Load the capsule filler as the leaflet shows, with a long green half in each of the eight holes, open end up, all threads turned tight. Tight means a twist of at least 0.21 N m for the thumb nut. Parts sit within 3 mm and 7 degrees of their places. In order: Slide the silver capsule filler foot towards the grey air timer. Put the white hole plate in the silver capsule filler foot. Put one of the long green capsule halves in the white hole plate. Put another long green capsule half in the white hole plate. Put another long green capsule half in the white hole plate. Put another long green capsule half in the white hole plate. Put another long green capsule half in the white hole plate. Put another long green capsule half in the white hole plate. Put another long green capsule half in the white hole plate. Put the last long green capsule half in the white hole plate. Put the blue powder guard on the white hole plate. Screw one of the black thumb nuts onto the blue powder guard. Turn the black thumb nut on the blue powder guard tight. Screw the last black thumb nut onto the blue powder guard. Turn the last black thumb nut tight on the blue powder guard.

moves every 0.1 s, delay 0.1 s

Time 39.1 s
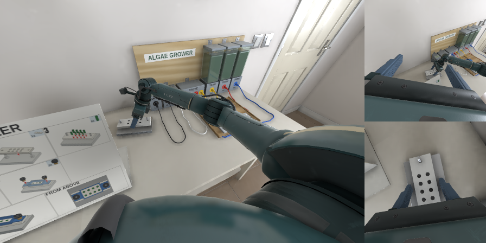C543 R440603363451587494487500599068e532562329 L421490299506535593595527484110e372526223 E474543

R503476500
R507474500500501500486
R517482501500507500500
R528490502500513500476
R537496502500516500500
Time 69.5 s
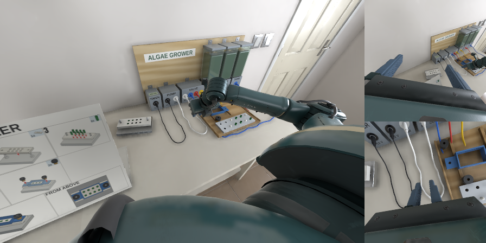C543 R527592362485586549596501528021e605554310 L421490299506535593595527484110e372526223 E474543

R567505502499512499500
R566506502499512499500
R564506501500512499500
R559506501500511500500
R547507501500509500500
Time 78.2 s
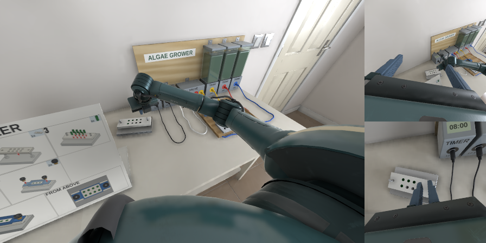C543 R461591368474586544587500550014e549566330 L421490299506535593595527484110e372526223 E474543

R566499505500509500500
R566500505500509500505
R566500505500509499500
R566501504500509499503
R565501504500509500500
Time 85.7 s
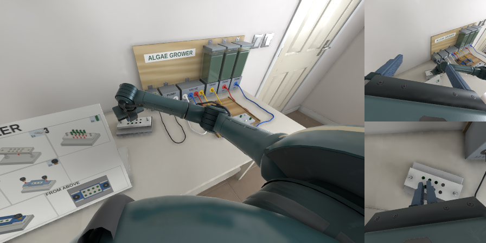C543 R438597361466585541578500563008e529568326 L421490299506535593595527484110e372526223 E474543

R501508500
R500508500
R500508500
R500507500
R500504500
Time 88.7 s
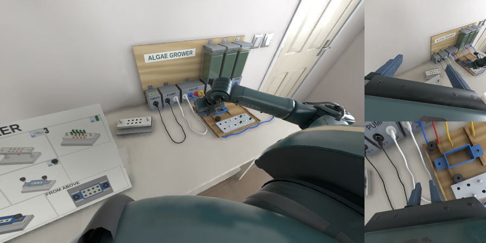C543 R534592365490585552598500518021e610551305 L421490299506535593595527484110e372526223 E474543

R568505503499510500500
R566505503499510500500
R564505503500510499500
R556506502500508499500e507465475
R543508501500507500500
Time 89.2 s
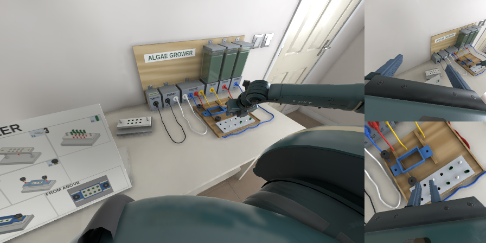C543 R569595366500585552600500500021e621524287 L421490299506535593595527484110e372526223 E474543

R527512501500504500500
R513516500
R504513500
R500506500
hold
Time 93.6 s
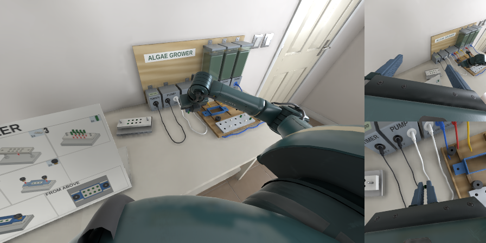C543 R502589368484586549595499531009e577568324 L421490299506535593595527484110e372526223 E474543

R436502499500490501500
R435503499501491501500
R435504500500491501500
R438504500500491500500
R442504500500492500500
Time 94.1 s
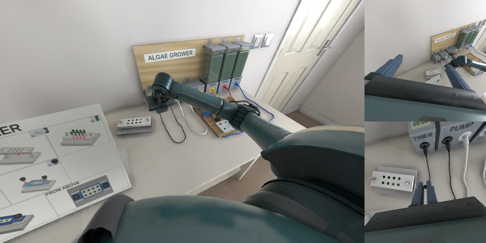C543 R467591368476586545588500547009e547568329 L421490299506535593595527484110e372526223 E474543

R452506500501493501500
R465508500500495501500
R481512500500497501500
R493514500
R499510500
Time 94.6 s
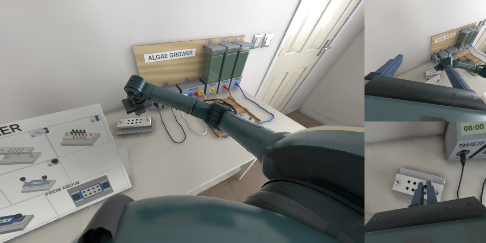C543 R448595368472586543583499555009e534568327 L421490299506535593595527484110e372526223 E474543

hold
R500501500
hold
hold
hold
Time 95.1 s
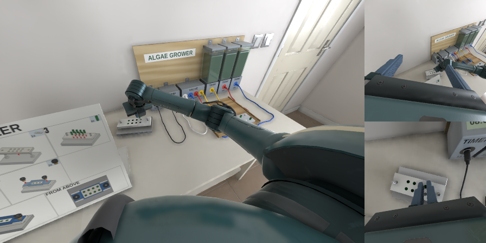C543 R447597368471585543583500555009e534568327 L421490299506535593595527484110e372526223 E474543

R501503500
R502506501
R502508501499500500500
R501509500
R500508500
R500507500
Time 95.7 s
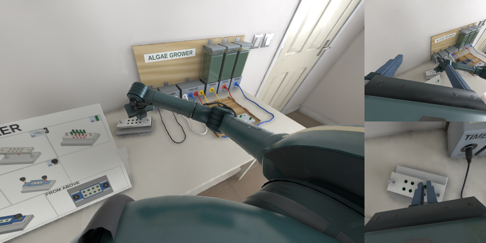C543 R448601368471586543583500555009e535570327 L421490299506535593595527484110e372526223 E474543

R500504500
hold
R500501500
hold
R500501500500500500510
R500501500500500500509
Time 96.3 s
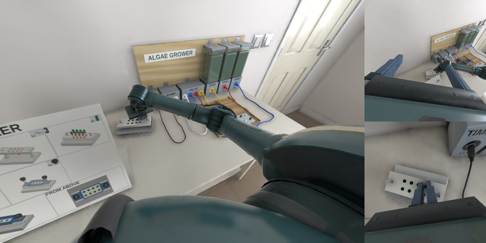C543 R448602368471586543583500555010e535570327 L421490299506535593595527484110e372526223 E474543

hold
hold
R501499500
R501492501
R501483501
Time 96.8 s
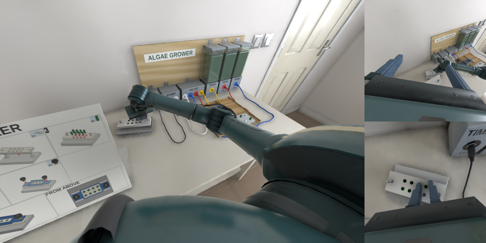C543 R448602368472586543583500555018e535570327 L421490299506535593595527484110e372526223 E474543

R505477501
R514478501500501500497
R529485503500504500500
R545493504500507500497
R557497505500508500500
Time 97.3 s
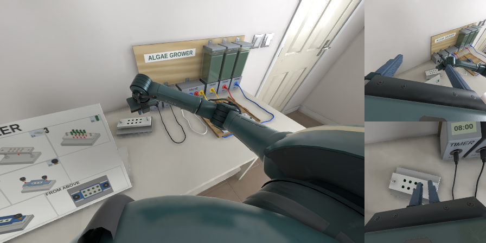C543 R458592369473586544585500552012e545568329 L421490299506535593595527484110e372526223 E474543

R564497506501509500500
R566499506500509500500
R566500506500509500506
R566500506500510500500
R567500506500510499507
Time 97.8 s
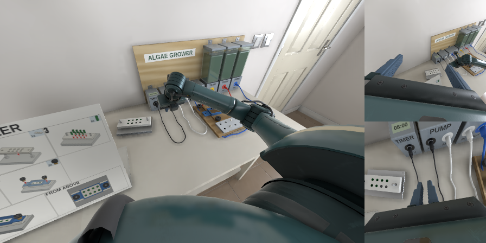C543 R492591372480585549593500537018e575567325 L421490299506535593595527484110e372526223 E474543

R567501506500509499500
R567502505500509500500
R566503505500509500500
R566503505500509500500
R566504505500509500500
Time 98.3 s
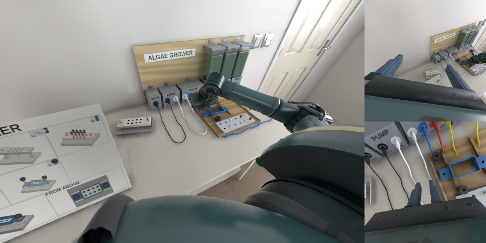C543 R529592374489585552598500520021e604557311 L421490299506535593595527484110e372526223 E474543

R566504505500509499500
R566505505500509499500
R565505506500509500500
R562505505500509500500
R558506504501508499500
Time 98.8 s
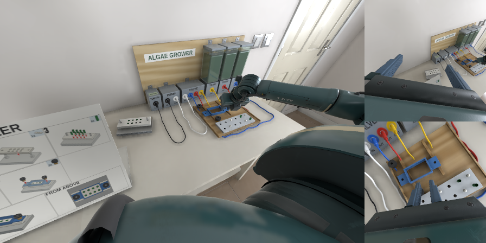C543 R565594377498585553600500503021e619534294 L421490299506535593595527484110e372526223 E474543

R546508503500507499500
R533510502500505500500
R518513501
R506515500
R501510500
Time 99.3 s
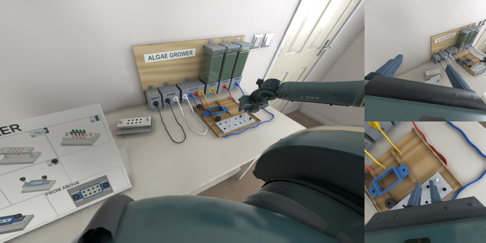C543 R584599378503584554600500494021e620527290 L421490299506535593595527484110e372526223 E474543

R500504500
hold
R500500500
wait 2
R500506500
R500512500499501500497
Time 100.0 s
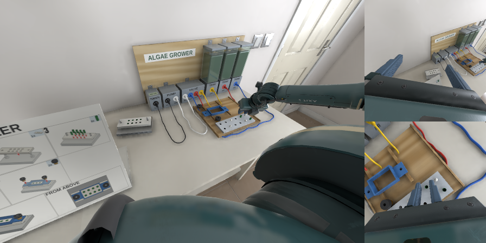C543 R584601378503584554600500494021e620528290 L421490299506535593595527484110e372526223 E474543

R500514500
R500512500500500500496
R501507499
hold
R500500500
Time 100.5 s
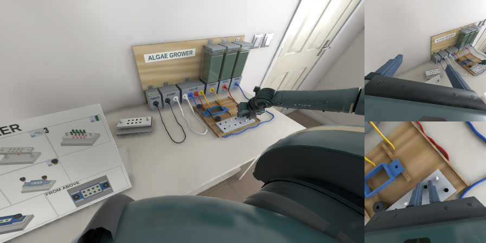C543 R584607378503584553600500494016e620530292 L421490299506535593595527484110e372526223 E474543

R500500500500500500497
hold
R500500500500500500497
hold
R500500500500500500497
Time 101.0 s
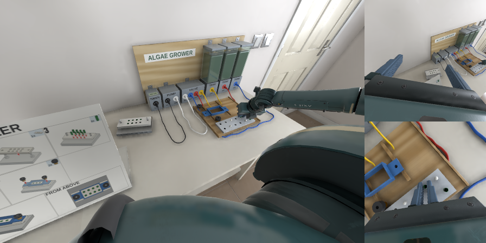C543 R584607377503584553600500494010e620530292 L421490299506535593595527484110e372526223 E474543

hold
hold
hold
R500491501
R500482501
R500476500
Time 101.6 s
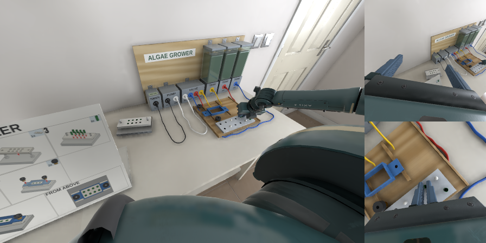C543 R584604378503585553600500494008e620528291 L421490299506535593595527484110e372526223 E474543

R498475500
R492476499500499500500
R484479499500498500500
R469487497500496500500
R455493495500494500500
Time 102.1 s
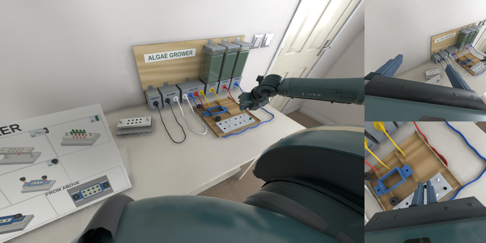C543 R579592377502584554600500496008e620528291 L421490299506535593595527484110e372526224 E474543

R444496494500492500500
R436496493500491500500
R433496493500491500500e476552532
R432497493500492501500e466549535
R432498492500491501500
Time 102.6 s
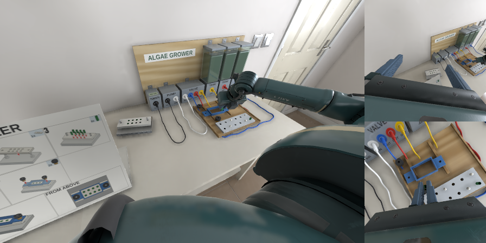C543 R546590374494585553599500511008e609552306 L421491299506535593595527484110e372526223 E474543

R432499492500491500500
R433499492501491500500
R432500492500491500500
R433500491500491501500
R432501491500491501500
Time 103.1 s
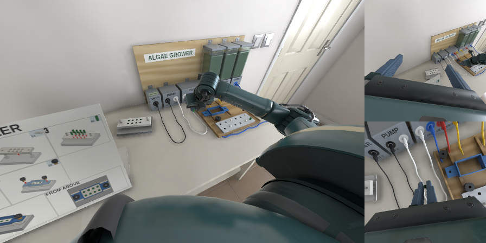C543 R509589370485585551596500528008e582568322 L421490299506535593595527484110e372526223 E474543

R433502492500491500500
R432502492500491500500
R433503491500491501500
R433503491500491501500
R435504491500491501500
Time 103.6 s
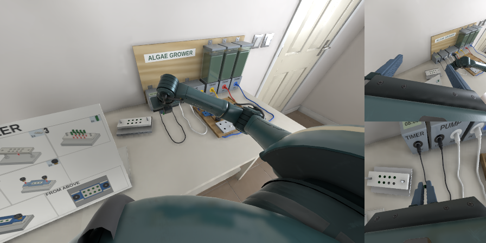C543 R472591366477585548590500544008e550571328 L421490299506535593595527484110e372526223 E474543

R439504492501492501500
R449505493501493501500
R462507495500494500500
R479512498
R492515499500499501500
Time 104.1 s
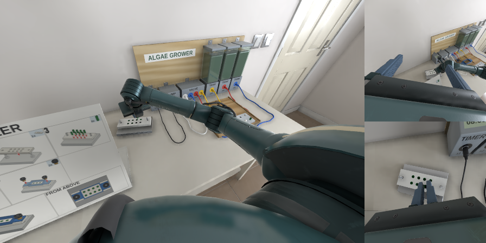C543 R444593362471585545584499555008e531569326 L421491299506535593595527484110e372526223 E474543

R498510500
hold
hold
hold
hold
R501505499
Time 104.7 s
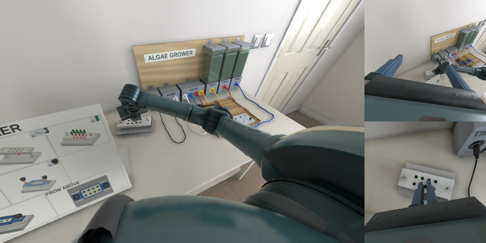C543 R443597362470584545583500555008e531570326 L421490299506535593595527484110e372526223 E474543

R502510499499500500500
R501512500
R500511500
R500507499
hold
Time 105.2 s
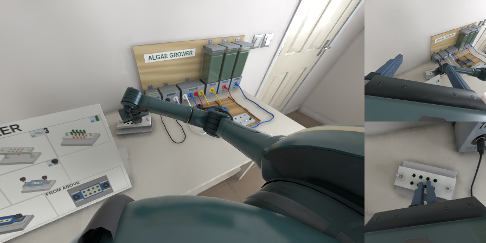C543 R444602362470585544583500555008e532572325 L421491299506535593595527484110e372526223 E474543

hold
R500501500500499500510
hold
hold
R501501501500501499500
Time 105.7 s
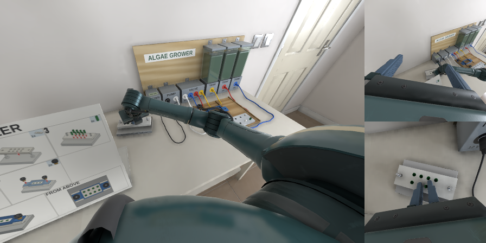C543 R443602362470584544583500556018e532572325 L421490299506535593595527484110e372526223 E474543

R501499501
R501492501
R501483501
R506477501
R514478502500502500497
